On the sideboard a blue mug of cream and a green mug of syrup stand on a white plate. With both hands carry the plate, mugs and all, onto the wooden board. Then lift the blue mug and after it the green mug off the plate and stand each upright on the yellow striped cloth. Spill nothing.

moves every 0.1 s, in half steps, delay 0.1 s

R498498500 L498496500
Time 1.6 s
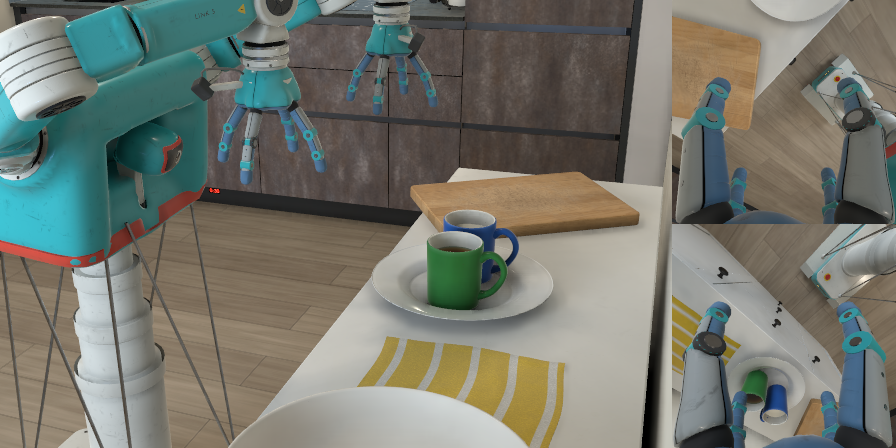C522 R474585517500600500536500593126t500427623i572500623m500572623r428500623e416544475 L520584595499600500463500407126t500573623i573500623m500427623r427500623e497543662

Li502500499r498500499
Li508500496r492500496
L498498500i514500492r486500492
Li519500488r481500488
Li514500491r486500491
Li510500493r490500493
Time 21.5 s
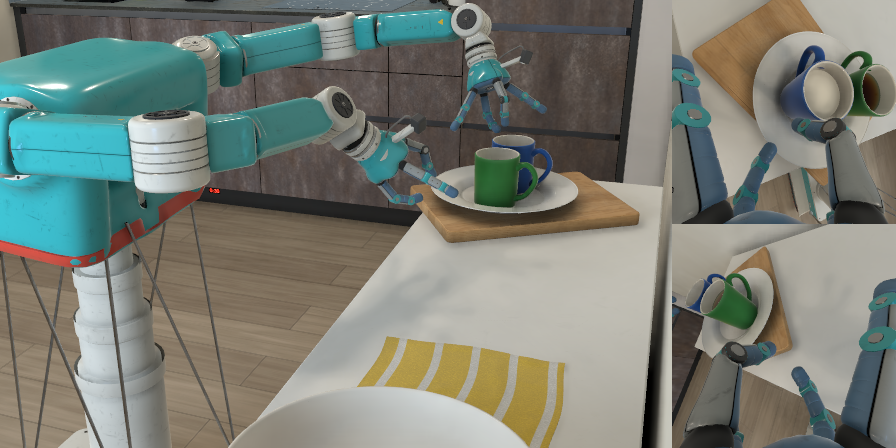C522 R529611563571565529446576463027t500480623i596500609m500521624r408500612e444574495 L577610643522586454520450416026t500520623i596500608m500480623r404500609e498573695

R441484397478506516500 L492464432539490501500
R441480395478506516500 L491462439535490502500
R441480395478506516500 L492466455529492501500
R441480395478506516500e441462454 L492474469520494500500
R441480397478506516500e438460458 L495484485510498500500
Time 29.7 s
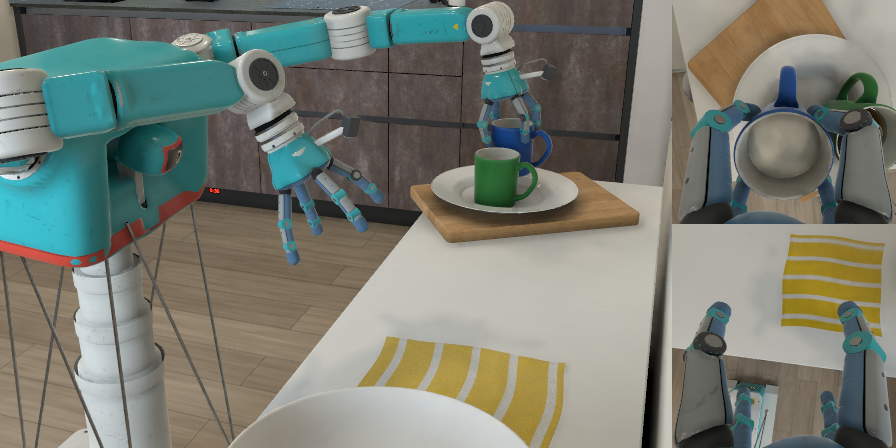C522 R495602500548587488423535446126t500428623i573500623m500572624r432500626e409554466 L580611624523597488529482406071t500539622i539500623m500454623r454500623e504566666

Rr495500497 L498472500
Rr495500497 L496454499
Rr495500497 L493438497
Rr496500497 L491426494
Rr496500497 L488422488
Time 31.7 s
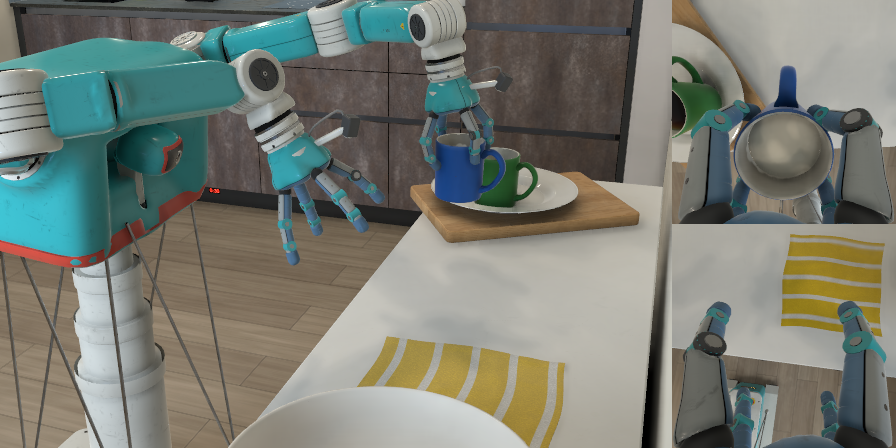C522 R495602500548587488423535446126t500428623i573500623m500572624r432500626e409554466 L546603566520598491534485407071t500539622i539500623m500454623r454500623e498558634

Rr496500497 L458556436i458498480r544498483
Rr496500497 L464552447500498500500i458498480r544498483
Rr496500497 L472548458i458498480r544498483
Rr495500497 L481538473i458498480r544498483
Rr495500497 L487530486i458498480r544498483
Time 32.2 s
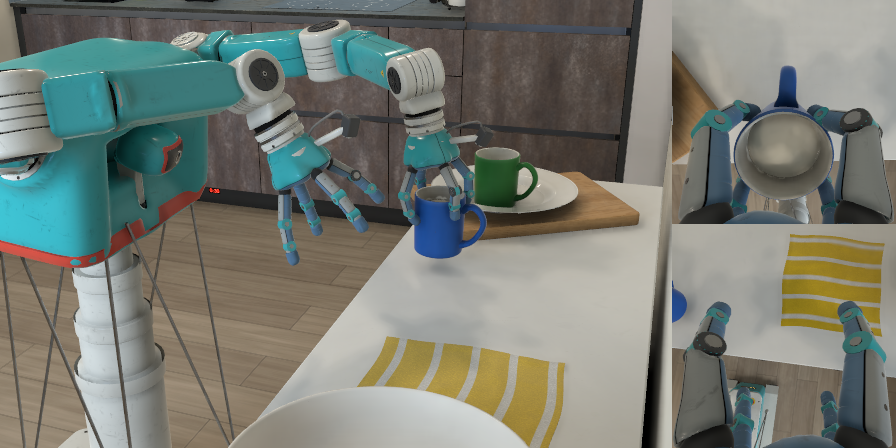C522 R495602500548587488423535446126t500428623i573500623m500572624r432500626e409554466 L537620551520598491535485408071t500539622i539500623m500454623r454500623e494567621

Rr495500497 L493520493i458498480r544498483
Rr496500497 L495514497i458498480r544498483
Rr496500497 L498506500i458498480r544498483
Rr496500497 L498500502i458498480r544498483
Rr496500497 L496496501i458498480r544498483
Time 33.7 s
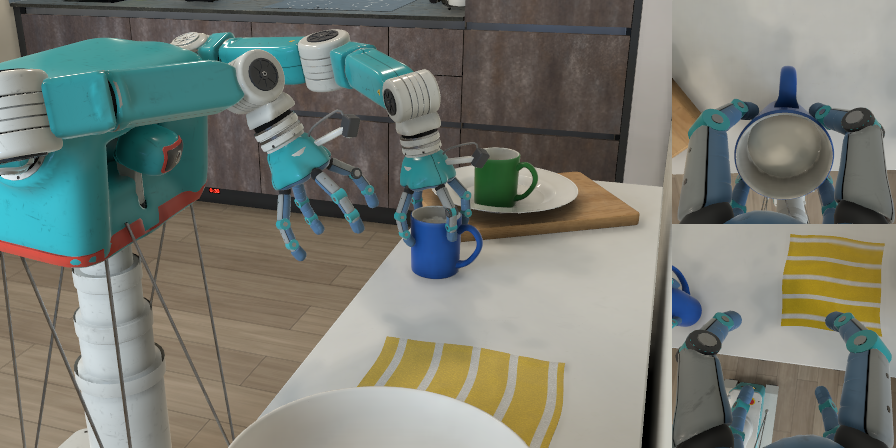C522 R495602500548587488423535446111t500438623i560500623m500561624r441500623e409554466 L536626549520598491535484408077t500542622i542500623m500451623r451500623e493571619

Rt500502500m500501500 Lt500517500i518500500m500485499r485500499
Rt500505501i490500501m500491501r509500501 Lm500489499r489500499
Rt500502500i500500499m500499499r499500500 Lm500496500r496500500
Ri502500500r498500500 Lr501500500
Rm500503499 Lt500501501i501500500m500501500
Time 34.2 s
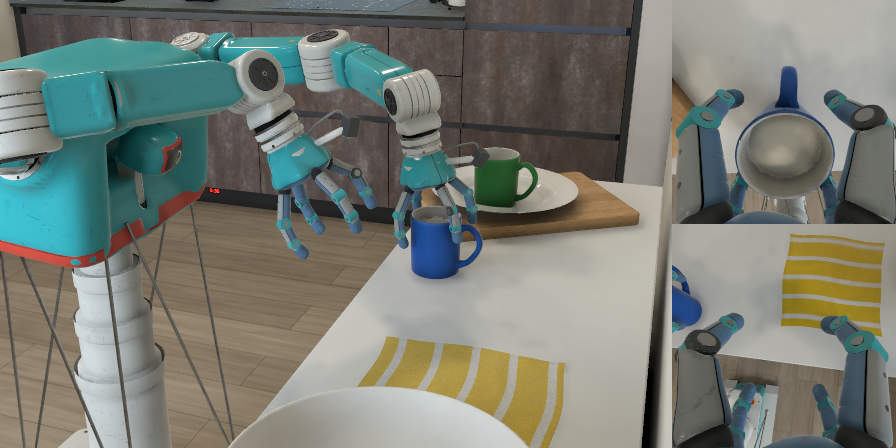C522 R495602500548587488423535446103t500441623i556500623m500557624r443500624e409554466 L536626549520598491535485408106t500559623i559500623m500439623r439500623e493571619

Ri502500500
hold
hold
hold
L498496500
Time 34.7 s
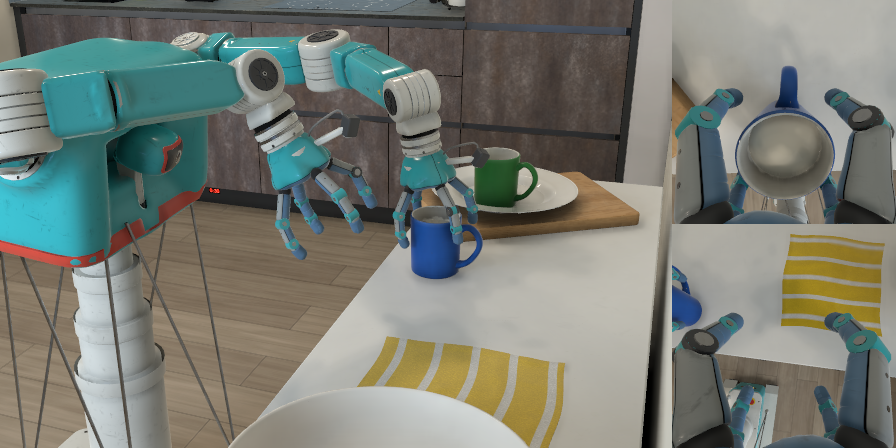C522 R495602500548587488423535446105t500441623i560500623m500559623r440500623e409554466 L536626549520598491535485408106t500560624i560500623m500440623r440500623e493571619

hold
L498494500
hold
hold
L498490500
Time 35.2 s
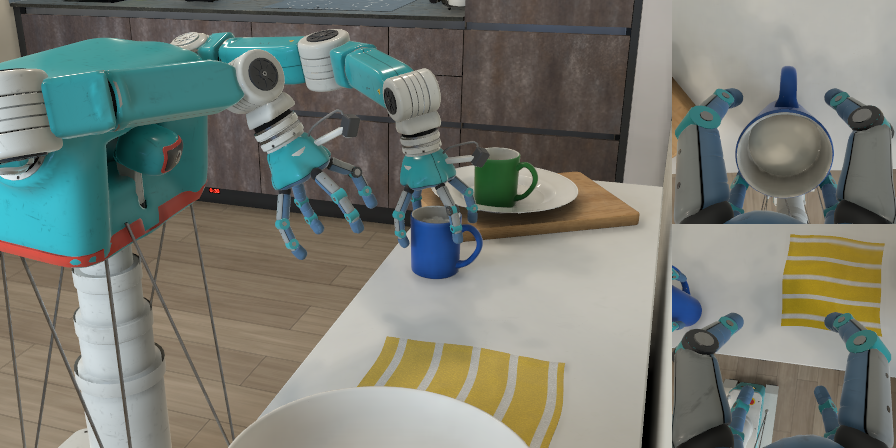C522 R495602500548587488423535446105t500441623i560500623m500559623r440500623e409554466 L536625549520598491535485408106t500560624i560500623m500440623r440500623e493571619

L498478500
R501498508 L496460501
R509498519 L494442503
R523498537500502500500 L492430510
R536498553 L489428520
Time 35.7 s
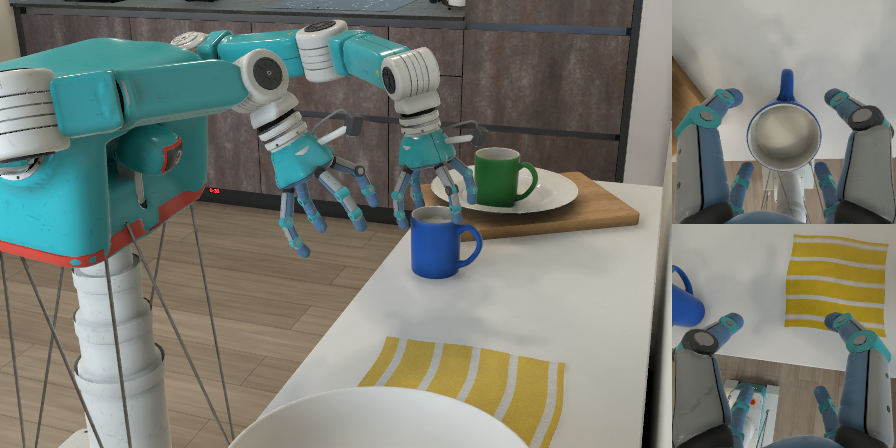C522 R497602503548587488423535446105t500441623i560500623m500559623r440500623e410554467 L535616549520598491535484408106t500560624i560500623m500440623r440500623e493567619

R544498567500502502500e565494545 L501434540500498498500
R550498574e571492557 L521450563
R553498580500502502500 L539464582
R555500582500504502500 L551476595500498498500
R553500580 L556482600
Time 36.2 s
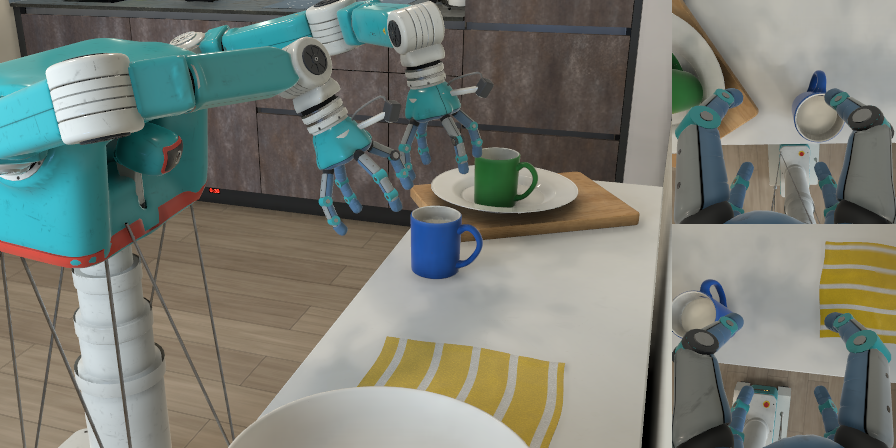C522 R510603522546588487421534448105t500441623i560500623m500559623r440500623e428553480 L540602565521597491536484408106t500560624i560500623m500440623r440500623e498558633

R552500578500502502500 L559482603500498498500
R550502574 L557484602500498498500
R545508571500502500500 L557484602500498498500
R539510562500502500500 L553488594500498498500
R534512553500502500500 L549496585
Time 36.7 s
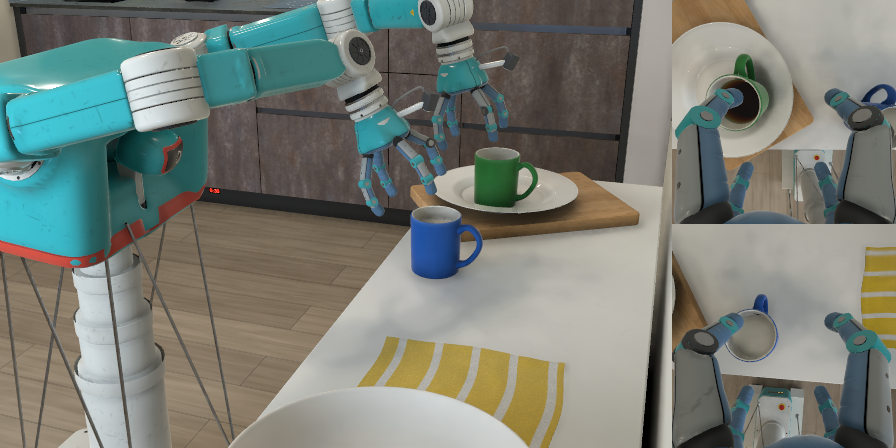C522 R524605543544589486420532450105t500441623i560500623m500559623r440500623e444556501 L557599593523597491537482409106t500560624i560500623m500440623r440500623e502557655

R525512540 L538502566500498498500
R517508527500500500500 L524506544
R509502517 L512504524
R503500508 L504500510
hold
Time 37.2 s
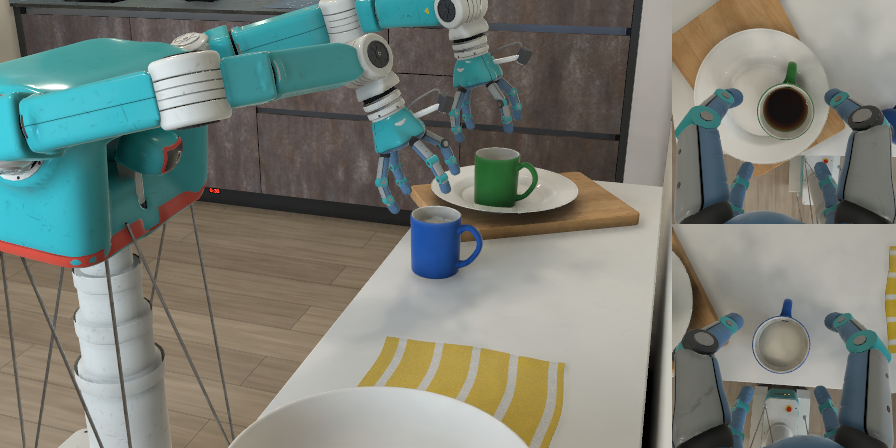C522 R529608551543589486419532451105t500441623i560500623m500559623r440500623e449559513 L564600606524597491538482409106t500560624i560500623m500440623r440500623e503558664

hold
hold
R504506499
R510518498
R516532497
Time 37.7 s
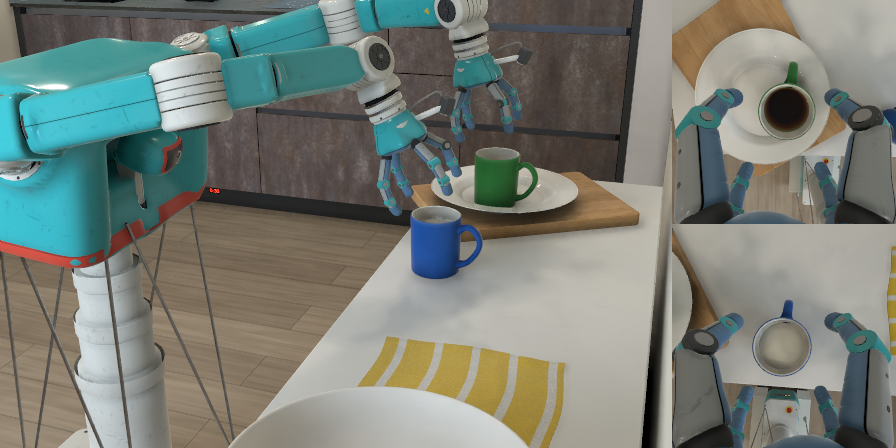C522 R530609551543589486419532451105t500441623i560500623m500559623r440500623e449560514 L564600606524597491538482409106t500560624i560500623m500440623r440500623e503558664

R517542495
R513546496
R510544498
R504540499
R500534500
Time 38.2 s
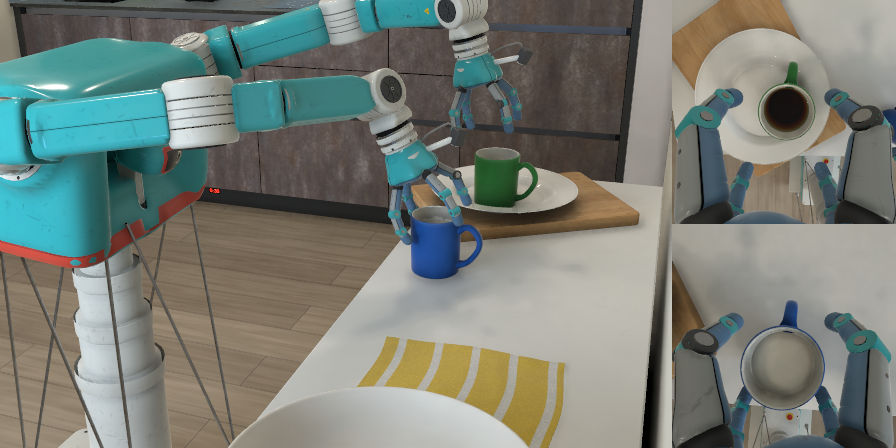C522 R534621550543589486419532451105t500441623i560500623m500559623r440500623e452567516 L564600606524597491538482409106t500560624i560500623m500440623r440500623e503558664

R500524500
R498512502
R498504500
hold
hold
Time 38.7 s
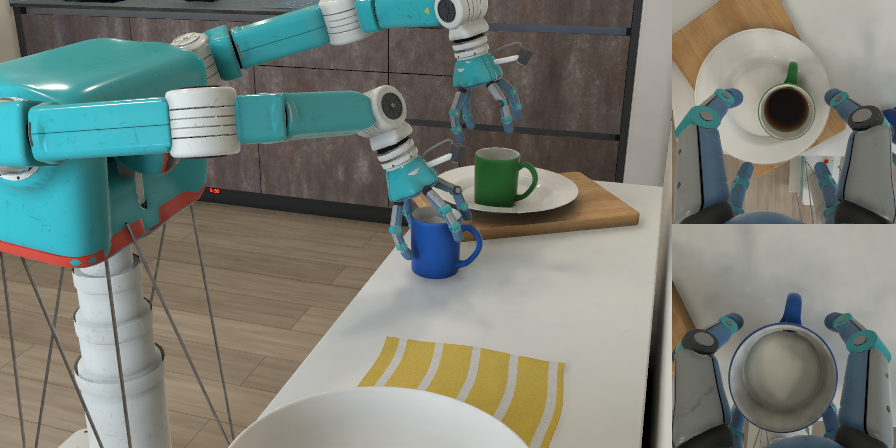C522 R535627550543589486419532451105t500441623i560500623m500559623r440500623e452571516 L564600606524597491538482409106t500560624i560500623m500440623r440500623e503558664

hold
Rt500509500i492500500m500491500r508500500
Rt500513500i489500500m500488500r511500500
Ri489500500m500488500r511500500
Rt500506500i489500500m500488500r511500500
